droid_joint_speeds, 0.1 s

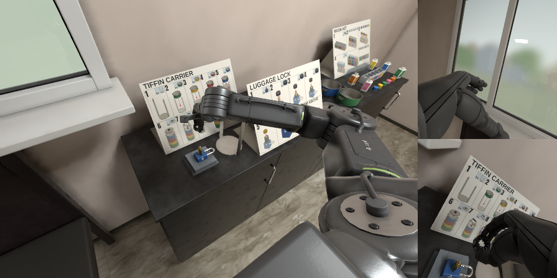R joints 55 60 -59 117 35 -78 73, 544 -267 203, 14 4 -99, 94 -32 12, 25, tips 13 20 105, 20 58 105, 5 57 105, -9 36 47, -18 35 43. L joints 73 115 -12 130 91 -64 98, 339 359 638, 80 -39 -46, -57 -75 -34, 81, tips 13 10 103, 18 -89 104, 3 -89 105, -11 -90 102, -24 -88 86. Torso joints 788. Base. Head -32 46. Camera 120 -42 634, 59 -37 -72, -53 -85 0

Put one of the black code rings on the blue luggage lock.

[1.42, 0.08, -1.78, -0.02, 0.34, 0.47, 0.73, 0.88, 0.000, 0.000, 0.000, 0.000, 0.000, 0.000, 0.000, 0.000, 0.000, 0.000, 0.000, 0.000, 0.000, 0.000, 0.000, 0.01, -0.02, 0.00, 0.00, -0.01, -0.02, 0.00, 0.00, 0.000, 0.000, 0.000, 0.000, 0.000, 0.000, 0.000, 0.000, 0.000, 0.000, 0.000, 0.000, 0.000, 0.000, 0.000, -0.001, 0.000, 0.000, 0.00, 0.00, 0.00]
